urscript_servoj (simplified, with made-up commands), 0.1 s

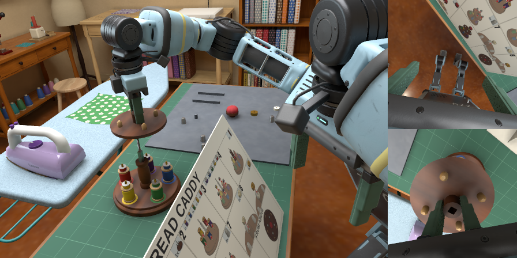R joints -22 129 68 76 110 -103 17, 548 -401 228, 0 0 -100, -11 99 0, 27. L joints 144 18 -64 102 -59 115 -83, 362 53 299, 0 0 -100, 0 -100 0, 110. Torso joints 355. Base. Camera 618 301 592, -25 -82 -52, -94 33 -7
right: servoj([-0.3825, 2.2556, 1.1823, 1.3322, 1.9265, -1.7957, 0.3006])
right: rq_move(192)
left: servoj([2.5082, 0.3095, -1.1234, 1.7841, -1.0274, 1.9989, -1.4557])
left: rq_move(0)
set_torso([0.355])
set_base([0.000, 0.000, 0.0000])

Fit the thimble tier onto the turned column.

right: servoj([-0.4067, 2.3023, 1.1808, 1.3298, 1.9424, -1.7598, 0.3381])
right: rq_move(210)
left: servoj([2.5087, 0.3085, -1.1234, 1.7841, -1.0270, 1.9984, -1.4546])
